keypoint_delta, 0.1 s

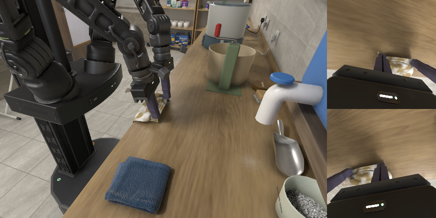R -20 381 509, 23 97 9, -29 16 -95, 2. L 22 381 636, 14 97 -21, -35 -15 -93, 2. Camera 1296, 1 58 82, 100 -2 0

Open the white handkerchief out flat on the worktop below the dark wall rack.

R550504483500501495503499504 L550504483500498495504500504
